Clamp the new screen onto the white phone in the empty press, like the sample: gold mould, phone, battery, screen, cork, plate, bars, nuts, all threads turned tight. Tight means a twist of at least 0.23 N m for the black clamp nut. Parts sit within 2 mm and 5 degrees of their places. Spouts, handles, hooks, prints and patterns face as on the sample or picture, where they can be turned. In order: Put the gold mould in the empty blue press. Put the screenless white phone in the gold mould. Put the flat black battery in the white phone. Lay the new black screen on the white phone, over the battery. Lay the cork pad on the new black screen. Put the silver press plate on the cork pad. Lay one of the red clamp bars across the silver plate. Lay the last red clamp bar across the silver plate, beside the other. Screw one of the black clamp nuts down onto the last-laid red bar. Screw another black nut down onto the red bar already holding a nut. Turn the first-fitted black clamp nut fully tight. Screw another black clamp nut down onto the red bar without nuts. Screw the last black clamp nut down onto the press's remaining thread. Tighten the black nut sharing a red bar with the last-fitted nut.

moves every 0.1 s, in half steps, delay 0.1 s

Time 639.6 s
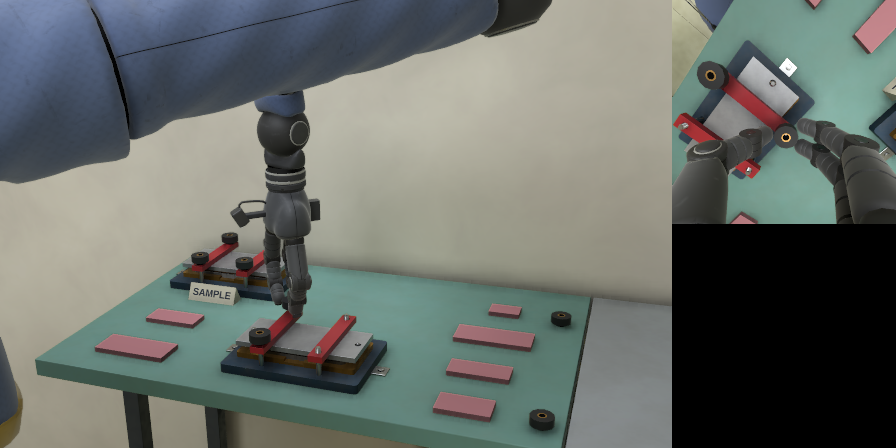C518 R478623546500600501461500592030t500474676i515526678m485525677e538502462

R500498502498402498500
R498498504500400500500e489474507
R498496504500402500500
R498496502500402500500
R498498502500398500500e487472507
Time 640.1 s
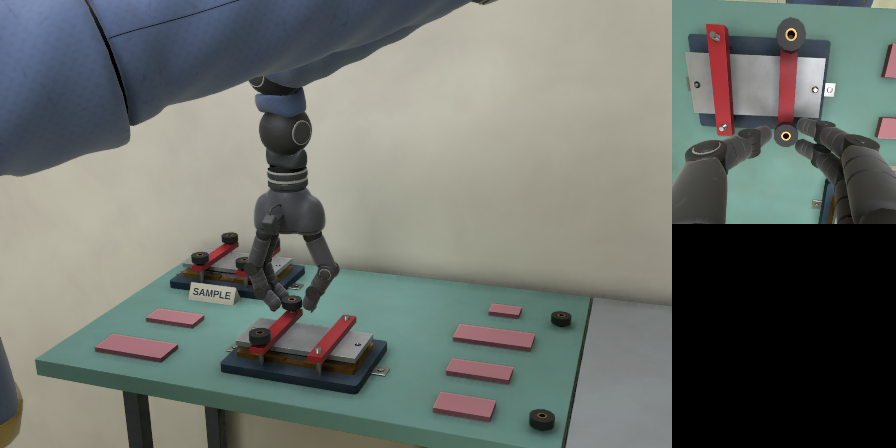C518 R479623547500600500407500536031t500473676i515526678m485526678e535493464

R498498502500396500500
R496496504500398500500
R496498504498398500500e482474514
R496498504500400500500
R496496502500398500500e481466510
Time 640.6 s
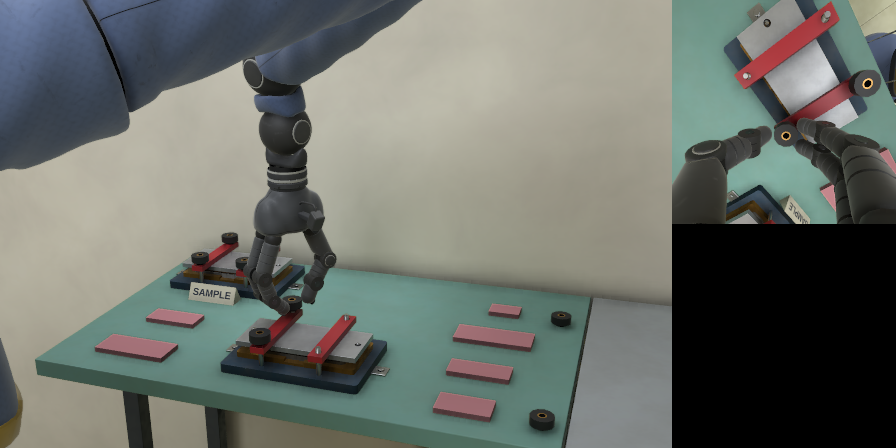C518 R479623547500600500421500439031t500473676i515526678m485526678e531485466

R494498499500398500500
R494496501500398498500
R496498500500398500500e479470512
R496496500500398500500
R494496499500398500500
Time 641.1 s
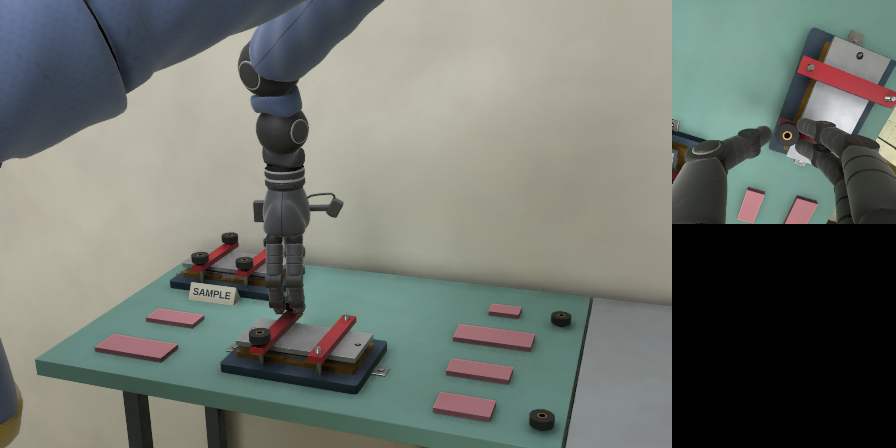C518 R478623547501600500503500400031t500472676i515526678m485526678e525476469

R494498499500398500500e475468511
R496498498500398500500
R496496498498400500500
R496496496498398500500e472470513
R496496498500398500500
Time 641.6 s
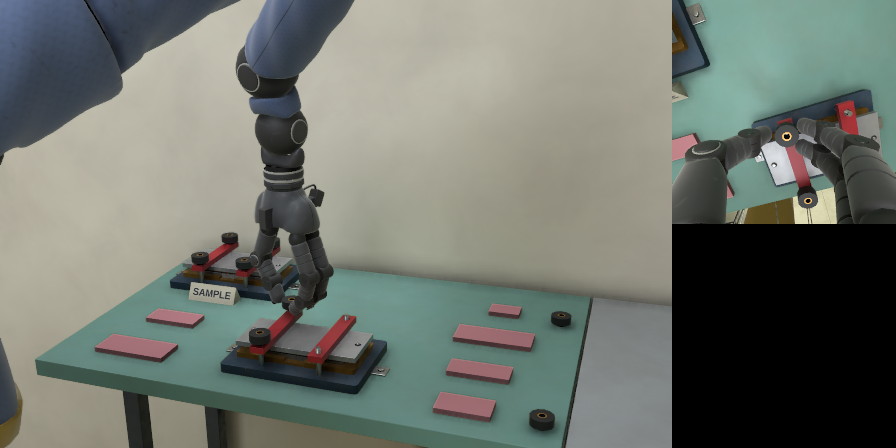C518 R477623547501600500582500442031t500472676i515526678m485526678e518467472

R496498498500398500500e470470513
R498498498500396500500
R498498498500400500500
R498496498500412500500e471474511
R500496498500448500500
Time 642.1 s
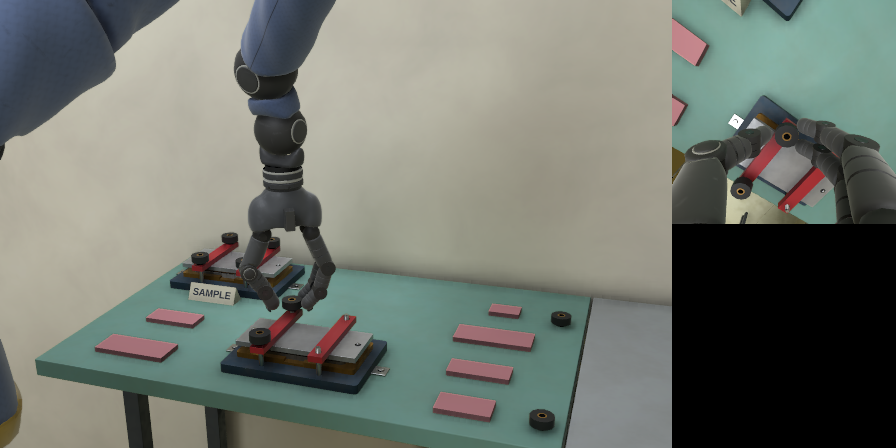C518 R477623546501600501595499532031t500472676i515526678m485526678e510458475

R498496500500482500500
hold
hold
Rt500504500i500496500m500496500
R498496500500504500500
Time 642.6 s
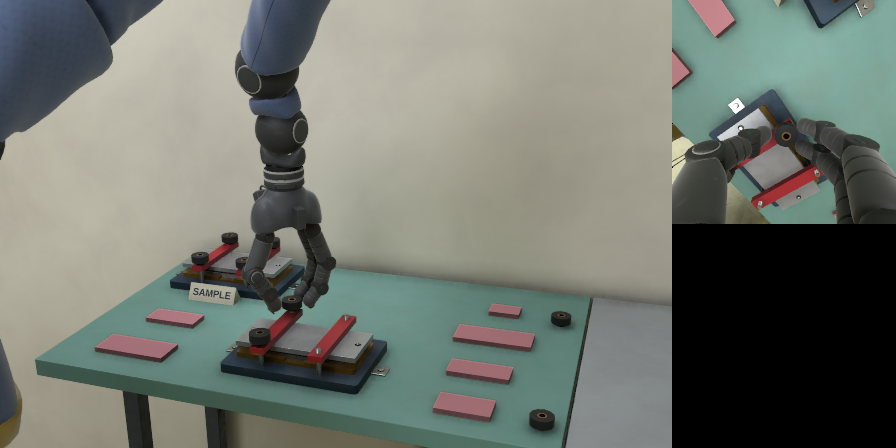C518 R477623546500600501585499553031t500472676i515526678m485526678e507455476

R498496500500512500500t500504500
R496498502500526500500t500504500i500500501m500496500e531532491
R496498502500556500500t500499500i500501500e552554484
R498498502500586500500t500501500i500498500m500499500
R498500504500600500500t500506498i500494498m500496499
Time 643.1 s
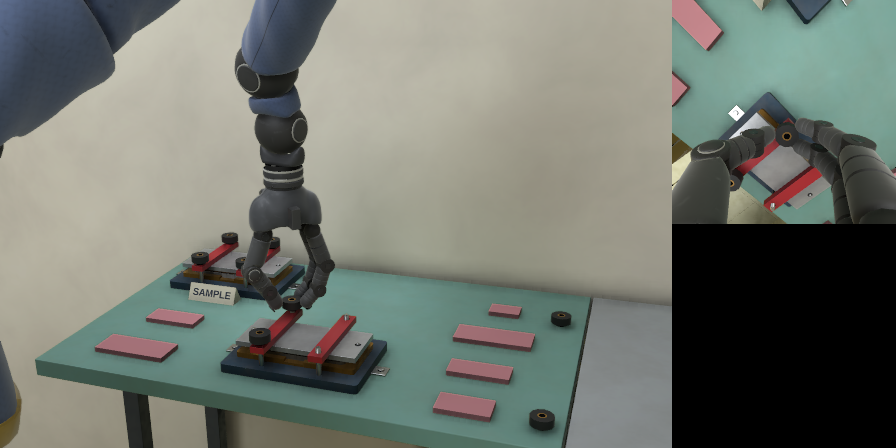C518 R477622546500600500594500533025t500477677i515524678m485523678e513460473

R496500504500604498500t500512496i500491497m500493497
R496498504500602498500t500513495i500491497m500491497e527538493
R498498504500602500500i500491497m500491497
R500498502500604500500m500490497
R500498502500604500500e525536491
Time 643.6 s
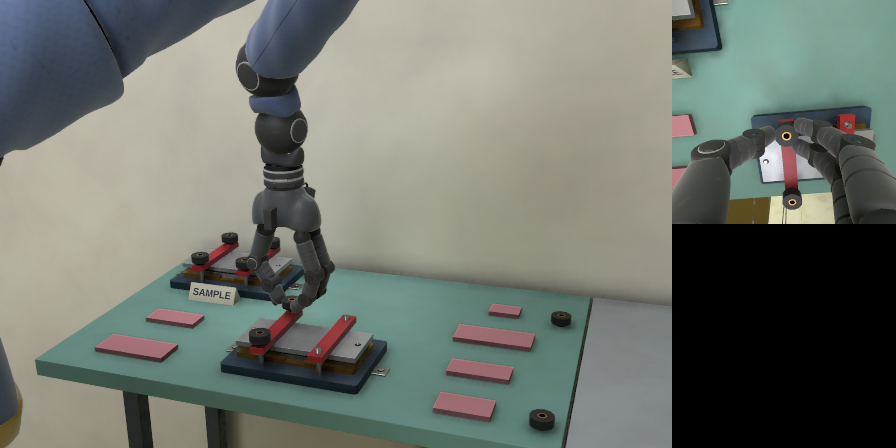C518 R477622547500600500583500444022t500478676i515522678m485522678e521471470

R500498502500604498500
R498498500500602498500
R498498500502604500500
R500498500502604500500e523538489
R500498498500604500500
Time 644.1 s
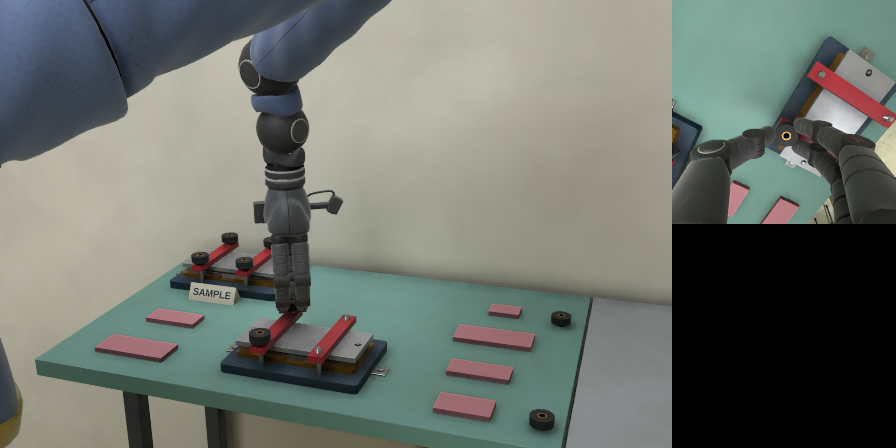C518 R478622547500600500503500400021t500478676i515522678m485522677e528481468

R498498500500604500500
R498498500500602498500e517536494
R498498498500600498500
R496498498500598500500e508522497
R496498498502596500500e507512495
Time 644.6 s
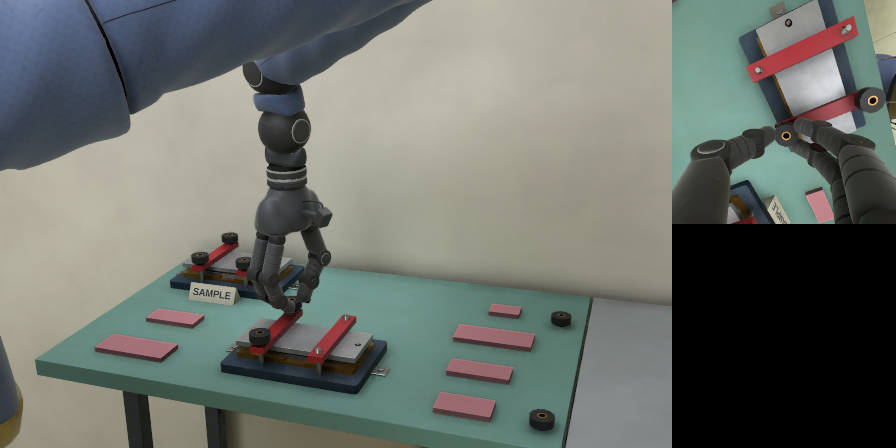C518 R479622547501600500421501439022t500478676i515522677m485521677e533489465

R496498498500592500500
R496498498500592500500e511528495
R496498498500594500500
R494498497500596500500e511532495
R494498497500600500500
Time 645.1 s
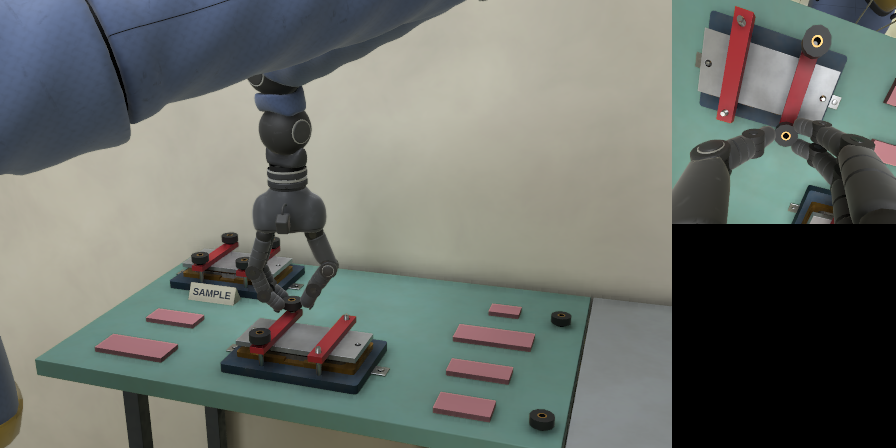C518 R479623546500600500401500512022t500477676i515522677m485521677e535494464

R494498499500598498500e511530495
R494500499500600498500
R492498499502600500500e509530495
R492498499502598500500e509530495
R494500499500598500500e506532499
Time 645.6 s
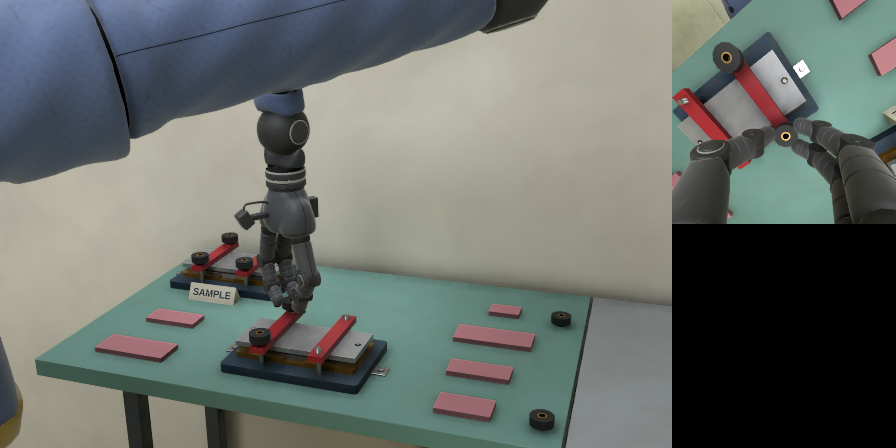C518 R479623546501600500456500590022t500477676i515521677m485521677e537502463

R494498501500600500500
R492498501500598500500e506528497
R494500501502568500500e504518496
R494498501500530500500
hold
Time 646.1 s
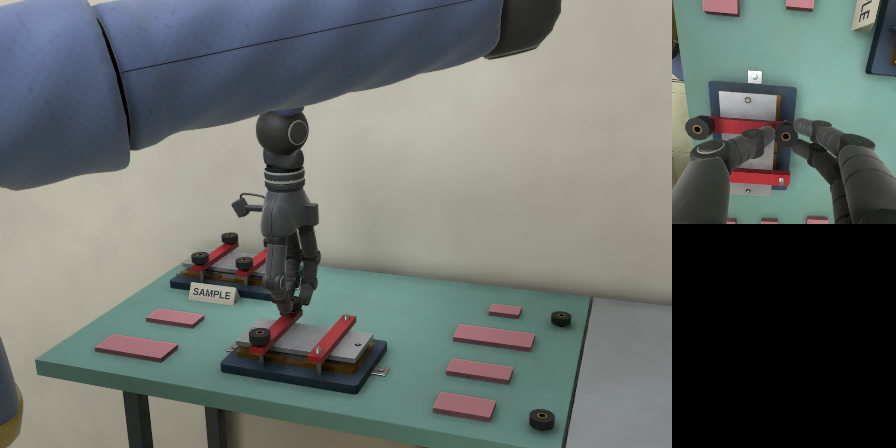C518 R478623546501600500533500594021t500477676i515521677m485521677e539508462

hold
R498498500500500500500
hold
hold
hold
